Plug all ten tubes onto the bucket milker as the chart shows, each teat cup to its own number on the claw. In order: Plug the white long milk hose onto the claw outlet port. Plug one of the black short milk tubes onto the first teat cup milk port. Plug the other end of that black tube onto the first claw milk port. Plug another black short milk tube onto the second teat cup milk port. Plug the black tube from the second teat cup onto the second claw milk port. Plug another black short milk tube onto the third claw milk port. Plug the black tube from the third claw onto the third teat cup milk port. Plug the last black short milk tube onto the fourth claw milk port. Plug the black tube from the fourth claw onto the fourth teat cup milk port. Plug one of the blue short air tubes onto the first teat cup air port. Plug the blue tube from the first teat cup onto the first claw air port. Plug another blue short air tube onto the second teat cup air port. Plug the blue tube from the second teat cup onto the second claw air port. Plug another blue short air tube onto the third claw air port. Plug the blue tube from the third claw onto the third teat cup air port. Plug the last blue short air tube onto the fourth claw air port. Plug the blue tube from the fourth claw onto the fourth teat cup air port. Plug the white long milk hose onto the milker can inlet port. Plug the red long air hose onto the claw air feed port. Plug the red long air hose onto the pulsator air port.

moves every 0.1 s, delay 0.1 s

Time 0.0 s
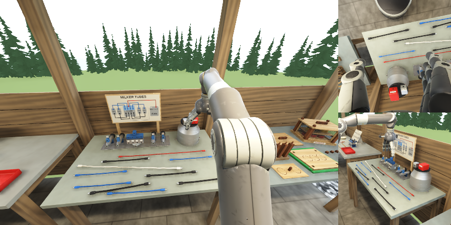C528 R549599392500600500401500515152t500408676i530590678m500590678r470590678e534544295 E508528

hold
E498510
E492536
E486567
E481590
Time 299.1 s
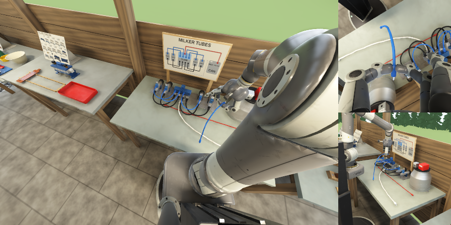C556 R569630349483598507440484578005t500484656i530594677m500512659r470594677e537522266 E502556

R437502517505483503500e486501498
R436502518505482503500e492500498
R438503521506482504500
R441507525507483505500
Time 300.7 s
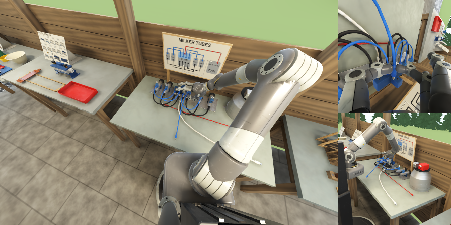C556 R531669403433570525435429526005t500484656i530594677m500512659r470594677e579551315 E502556

R508537511
R505524505
R502512502501501500500
hold
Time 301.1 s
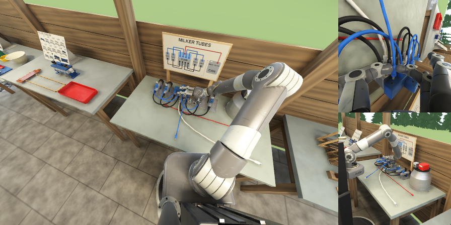C556 R535685409430566527439424525005t500484656i530594677m500512659r470594677e588567323 E502556

hold
hold
hold
hold
hold
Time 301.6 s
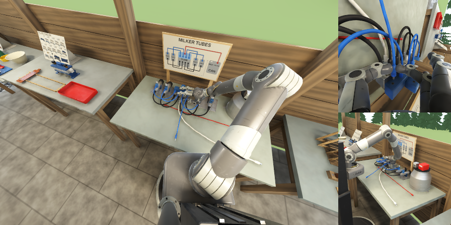C556 R535686409430565528439424524005t500484656i530594677m500512659r470594677e589568323 E502556

hold
hold
hold
hold
hold
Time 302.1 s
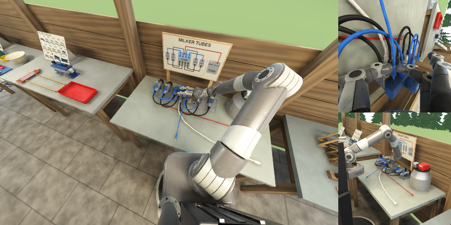C556 R535686409430565528439424524005t500484656i530594677m500512659r470594677e589568323 E502556

R502500504
R504500507
R503500508499500500500
R503500507
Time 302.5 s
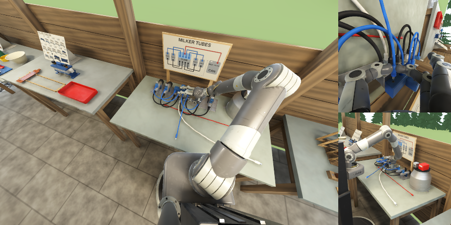C556 R536686411430565528439424525005t500484656i530594677m500512659r470594677e588568324 E502556

R502500505
R502500505
R502500505
R502500505
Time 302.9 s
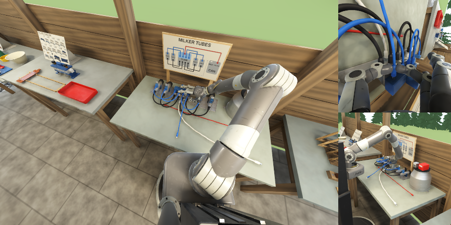C556 R536686414430566527439425525005t500484656i530594677m500512659r470594677e588570325 E502556

R503499506
R504499508
R503500508
R504499510
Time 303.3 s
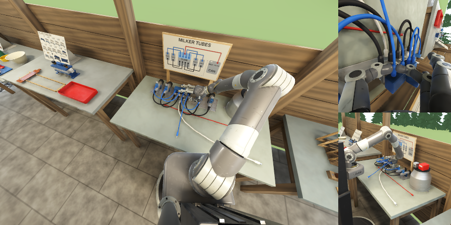C556 R537686416430566527439425525005t500484656i530594677m500512659r470594677e588571327 E502556

R506498512
R506498512
R505499510
hold
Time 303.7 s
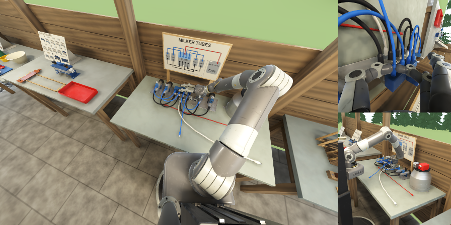C556 R538686417429566527440424525005t500484656i530594677m500512659r470595676e587572328 E502556

hold
hold
hold
hold
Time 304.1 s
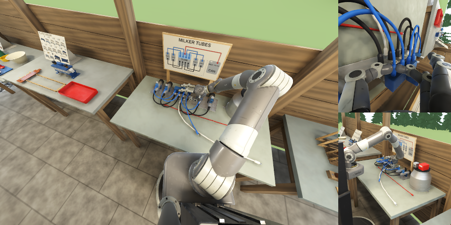C556 R538686417430565527440424525005t500484656i530594677m500512659r470595676e588572328 E502556

hold
hold
hold
hold
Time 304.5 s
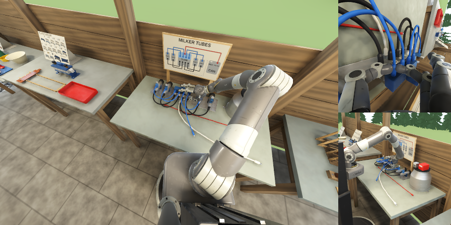C556 R538686417430565527440424525005t500484656i530594677m500512659r470595676e588572328 E502556

hold
hold
hold
hold
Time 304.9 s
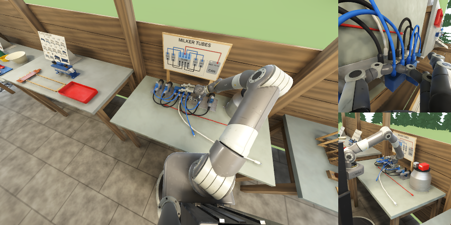C556 R538686417430565527440424525005t500484656i530594677m500512659r470595676e588572328 E502556

R503499505
R500499500
R499499498
R499499498500500500500
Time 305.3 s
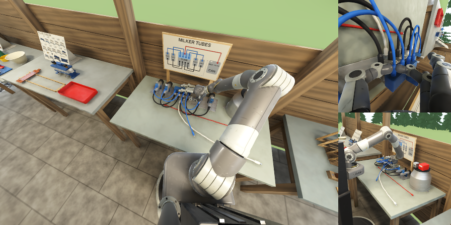C556 R537686416430566528439425525005t500484656i530594677m500512659r470595676e587571326 E502556

hold
R500499498
hold
Rm500474481
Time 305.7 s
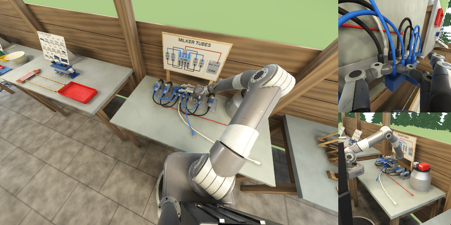C556 R538686416430566528439425525005t500484656i530594677m500512659r470595676e588571326 E502556

R499500498t500512493m500479487
Rt500504498m500492496r500499500
Rt500499500m500500501r500501500
Rt500498500m500502500r500501500
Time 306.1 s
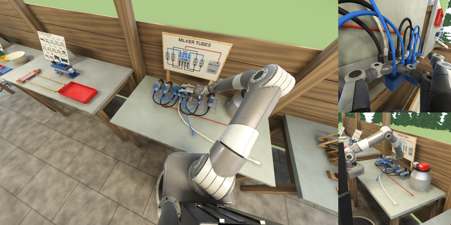C556 R538686416430566528439425525005t500483657i530594677m500512660r470595676e588571326 E502556

Rt500497499m500503499
Rt500496499m500503499r500499500
Rt500495501i500515492m500506500r500514492
Ri500522487r500520488
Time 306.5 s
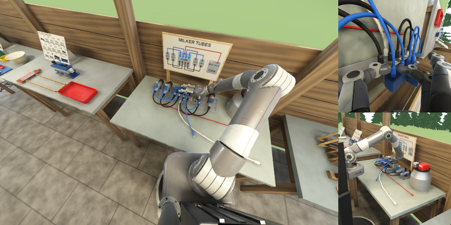C556 R537686416430566528439425525013t500479656i530595676m500516660r470596676e588571326 E502556

Rt500499501i500522486r500520487
Ri500515489r500515489
R501499499i500509493r500510492
R505493494i500506495r500507495
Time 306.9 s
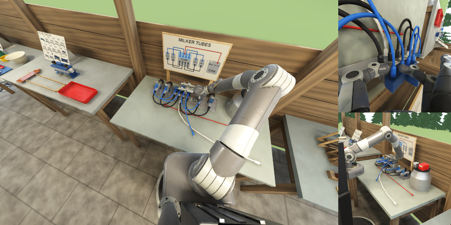C556 R537686416430566528439425525020t500477657i530620661m500520660r470619661e588571326 E502556

R508486488498501499500
R504476478491506494500e485463481
R498470469484511488500t500499501m500502500e470448474
R494474464479518487500
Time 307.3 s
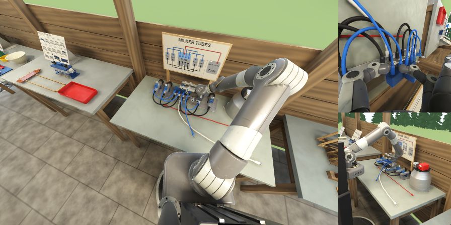C556 R539678408436572526437431536020t500477657i530624658m500520660r470624657e585562321 E502556

R494484463476524489500t500499500m500501500
R498494467476529492500
R502501469478531493500
R504505470480533494500
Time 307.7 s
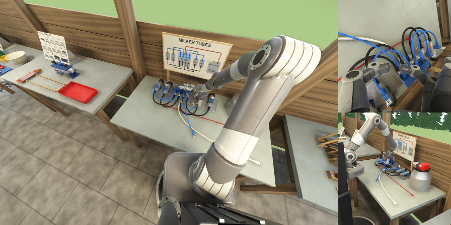C556 R539673393456588519452459578022t500476658i530624657m500522660r470624657e565542312 E502556

R504507471482534495500
R503508471483534495500
R504508470484535494500
R504508471486536493500
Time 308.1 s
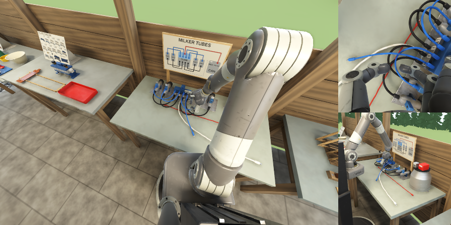C556 R541676380471595514498485599022t500476658i530624657m500522660r470624657e551536307 E502556

R504508471488536493500
R504508471490536493500
R504508472491535492500
R503508472492535492500
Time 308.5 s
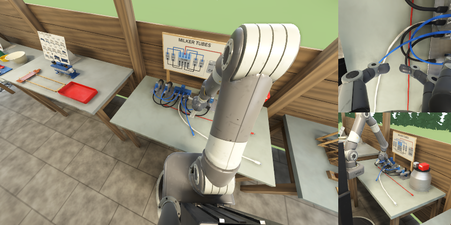C556 R543680367486599510550499586022t500476658i530624657m500522660r470624657e540533303 E502556

R503509472494535492500
R505518469495535491500
R505530466496535492500
R504540469498528494500
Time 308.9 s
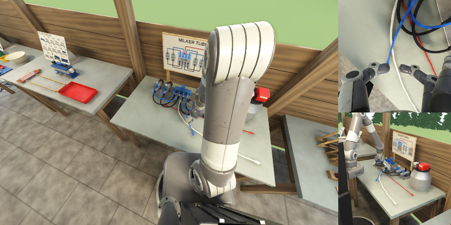C556 R545684356499600505584498554022t500476658i530624657m500522660r470624657e528532302 E502556

R504544475499518496500
R504537481499511498500
R502526487500506499500
R500514493
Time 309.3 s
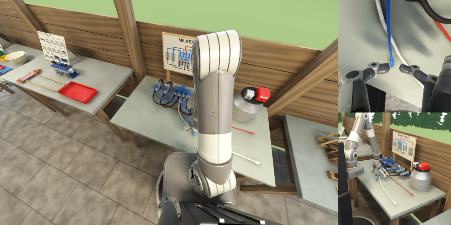C556 R546703343507600501597493524022t500476658i530624657m500522660r470624657e524540313 E502556

hold
hold
hold
R498509498499494500500
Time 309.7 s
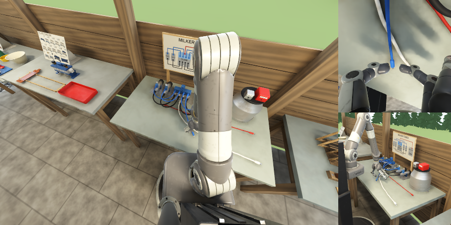C556 R546705342507600502597493523022t500476658i530624657m500522660r470624657e526542317 E502556

R497518497498489500500
R498522499499491500500
R499520500500495500500
R500512499
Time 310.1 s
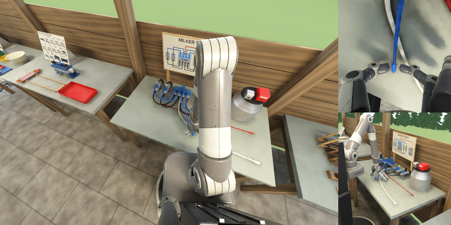C556 R545713341507600500594493534022t500476658i530624657m500522660r470624657e529546322 E502556

hold
hold
R500499500t500505500m500496500
Rm500495500
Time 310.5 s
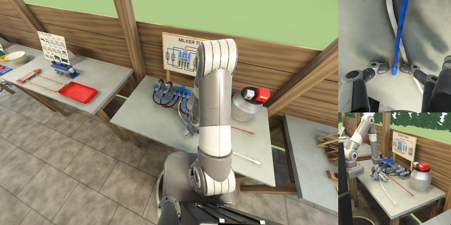C556 R545715342507600501593493535022t500476658i530624657m500521660r470624657e531549326 E502556

Rt500505500m500495500
Rt500504500m500495500
Rm500495500
Rt500498500m500499500
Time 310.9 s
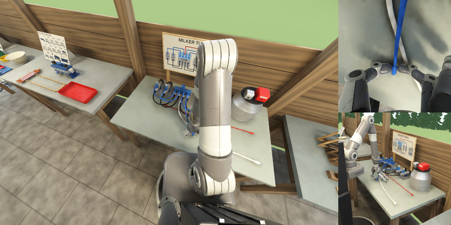C556 R545715342507600501593493535011t500482658i530624657m500516661r470624657e531549325 E502556

Rt500505496i500498502m500489493r500498502
Rt500512492i500494505m500480486r500494505
R500499500t500517489i500493506m500474482r500493506
R500492500i500492506m500476484r500492506
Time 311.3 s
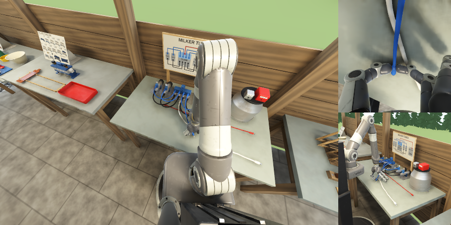C556 R545715342507600501593493535007t500482657i530621661m500513658r470621661e531549325 E502556

R500484500t500517491i500492506m500475485r500492506
R500478500i500492506r500492506
R500477500i500492505m500475484r500492505
R500485500i500492505m500474483r500492505
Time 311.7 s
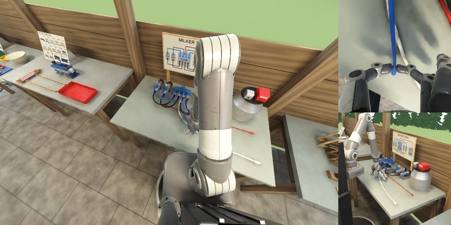C556 R545707342507600501593493535006t500483657i530611668m500513659r470611668e528544320 E502556

Rt500516490i500493504r500493504
Ri500493504r500493504
hold
Ri500495502r500495502
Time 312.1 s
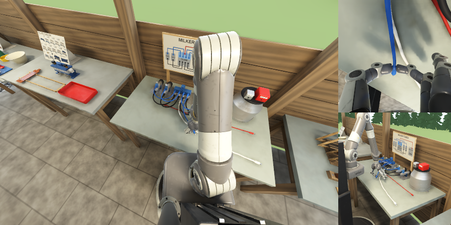C556 R545705341507600501593493535006t500483657i530602673m500513659r470602673e526541316 E502556

hold
Ri500496502r500496501
Ri500496502r500496502
R502498501500498500500
R506494505499492500500
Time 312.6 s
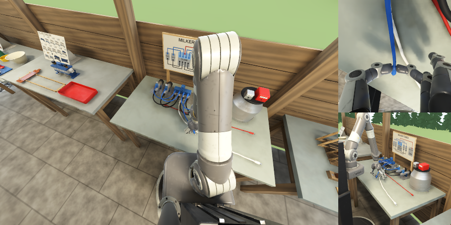C556 R545705342507600501593493536006t500483657i530596676m500513659r470595676e526541316 E502556

R511489510499485501500
R517484516498477502500
R523480520498470503500
R526478522499465504500
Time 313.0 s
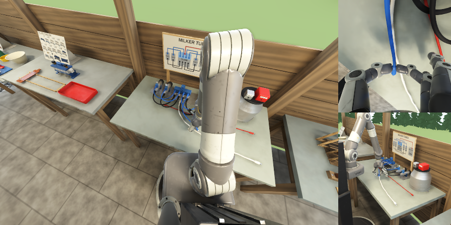C556 R550700346505600501583495555006t500483657i530595677m500513659r470594677e530539313 E502556

R527478524500462504500
R527480524500461504500
R526484523501461504500
R526486522503462505500
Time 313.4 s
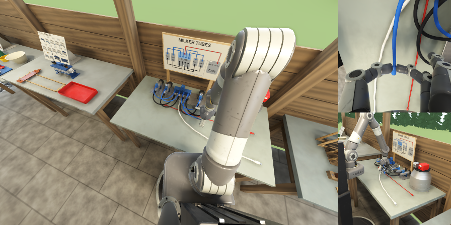C556 R563690357498600501533499594006t500483657i530595677m500513659r470594677e545536309 E502556

R526489521505462506500
R524493521506462506500
R522496522508463507500
R519498523510464508500
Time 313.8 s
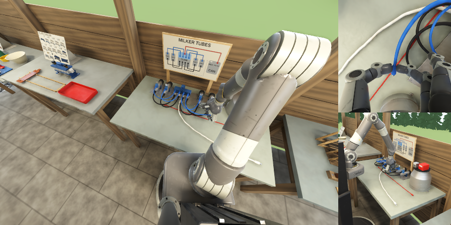C556 R573686367488599505475492597006t500483657i530595677m500513659r470594677e561538307 E502556

R517501524512465510500
R513506526515467511500
R511509529518468512500
R510512532522471511500
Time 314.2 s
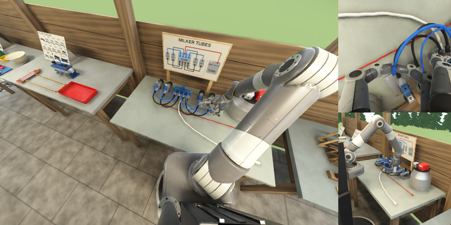C556 R580687378469594513433469568006t500483657i530595677m500513659r470594677e582546305 E502556

R510516532525477508500
R509518529526490502500
R508517524525503496500
R505513516520508495500
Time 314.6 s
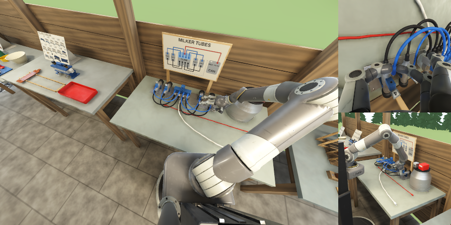C556 R584693392458584535422447533006t500483657i530595677m500513659r470594677e605563300 E502556

R503509509513508496500
R501506504507505498500
hold
hold
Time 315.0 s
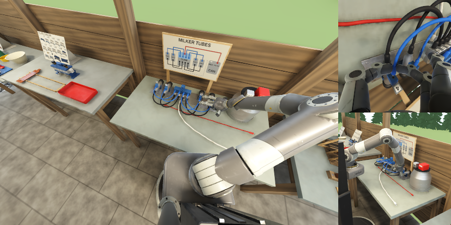C556 R586697396465578551422445531006t500483657i530595677m500513659r470594677e614570292 E502556

hold
hold
R500500500
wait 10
R502500504500498500500
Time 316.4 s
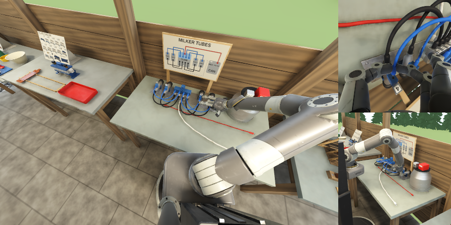C556 R586697396466578552422445531006t500483657i530595677m500513659r470594677e615571292 E502556

R503500507500496500500
R503500508
R503500506m500474484
R502500505
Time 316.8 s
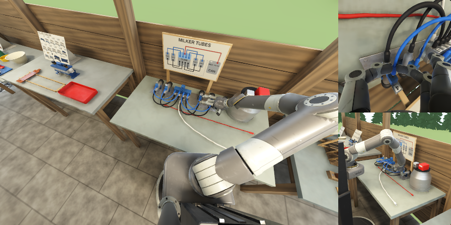C556 R587697399464578551421445528006t500483657i530595677m500513659r470594677e614572294 E502556

R502500505
R502500505
R502500505
R503499506
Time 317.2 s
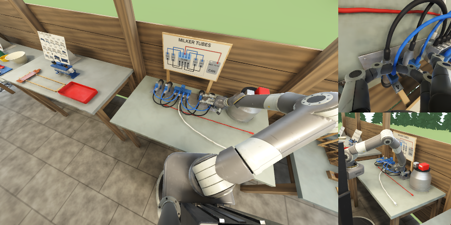C556 R588697401464578550421445528006t500483657i530595677m500513659r470594677e614573295 E502556

R504498508
R504497508e495498507
R504496509
R505495512
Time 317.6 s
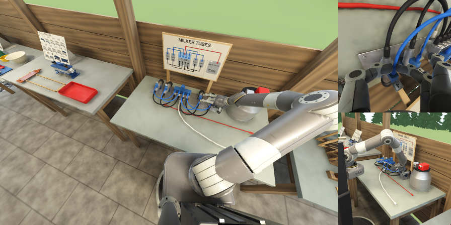C556 R589696402463578550421445529006t500483657i530595677m500513659r470594677e613573297 E502556

R506495513m500474482
R506495513
hold
hold
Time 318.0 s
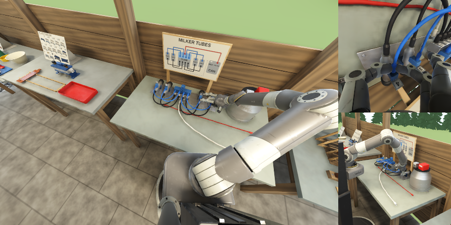C556 R589696404463578550422445529006t500482658i530595677m500512659r470594677e613572298 E502556

hold
hold
hold
R501498502
R499499498
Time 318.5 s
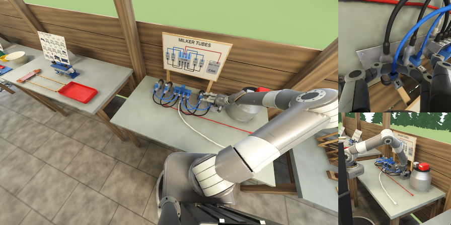C556 R589696404463578550422445529006t500482658i530595677m500512659r470594677e613573299 E502556

R499499496
R498499496
R498499496
hold
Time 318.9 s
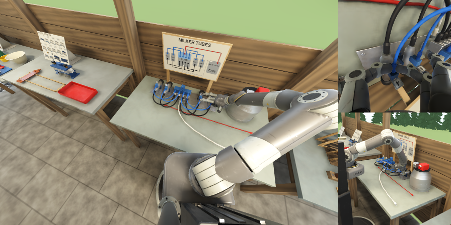C556 R589696404464578551421445528006t500483658i530595677m500512659r470594677e613572298 E502556

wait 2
Rt500509495m500486492
Rt500499500m500499500
Rt500498500m500501500
Rt500497500m500503500
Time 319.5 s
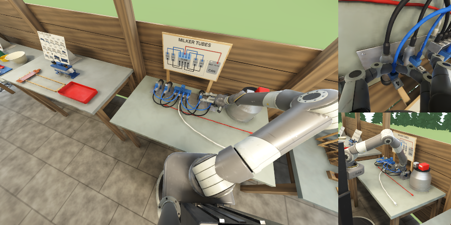C556 R589696403464578551421445528007t500482658i530595677m500512659r470594677e613572298 E502556

Rt500496500m500504500
Rt500495500i500509496m500506500r500509496
Rt500498500i500517491m500505500r500517491
Ri500521487r500518489
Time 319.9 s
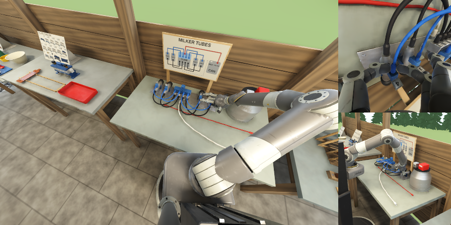C556 R589695403464578551421445528015t500478658i530597676m500516660r470596676e613572297 E502556

Ri500518487r500515490
Ri500512490r500514490
R501496496i500508493r500510492
R503489489i500505496r500507494
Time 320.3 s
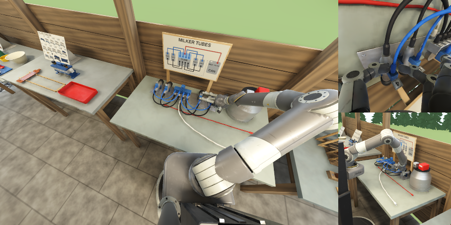C556 R589695403464578551421445528019t500477658i530619661m500519660r470618663e613572297 E502556

R502480480496503499500
R498472472489507497500e470455491
R493470468484511497500t500499500m500502501e456448496
R498478467479520499500e445451508
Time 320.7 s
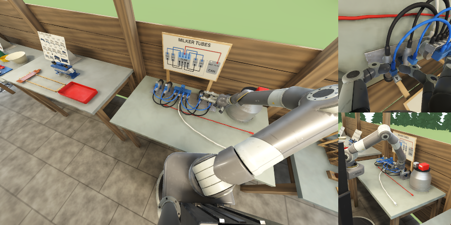C556 R589688395468582547422449536019t500477658i530624657m500519660r470624657e607561293 E502556

R506488469477530501500m500502500e440460517
R511497476479535502500m500501500
R515503480481537502500
R518505481483538500500
